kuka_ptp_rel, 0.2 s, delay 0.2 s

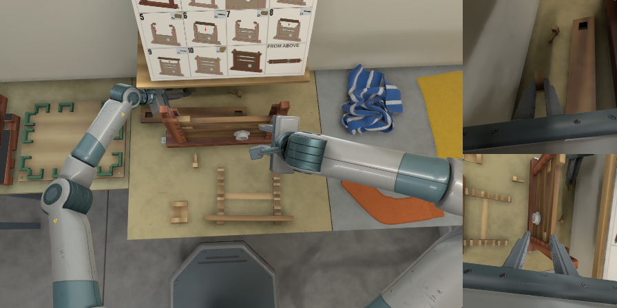R joints 126 42 -116 122 -88 59 -8, 593 -151 302, 38 20 -90, 92 -9 37, 43. L joints 67 25 -69 57 -86 49 -62, 854 96 59, 37 -61 -70, -93 -27 -26, 17. Torso joints 681. Base. Camera 363 -51 1110, 23 -1 -97, -4 -100 0

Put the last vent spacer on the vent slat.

R: PTP_REL {A1 1.78, A2 2.68, A3 -1.03, A4 1.57, A5 -0.76, A6 3.53, A7 -1.07}
R: GRIP(44.2)
L: PTP_REL {A1 -1.49, A2 6.47, A3 1.31, A4 8.17, A5 2.43, A6 1.85, A7 -0.65}
L: GRIP(0.0)
